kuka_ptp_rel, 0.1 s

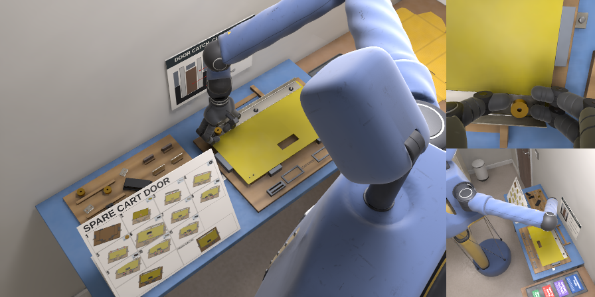R joints 88 55 -122 103 -58 -9 61, 663 -413 26, -1 0 -100, 24 97 -1, 29, tips 0 -26 159, 15 24 160, -15 26 161. Torso joints 911. Base. Camera 16 407 1402, 36 -46 -81, -79 -62 1

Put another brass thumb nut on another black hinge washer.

GRIP(28.7)
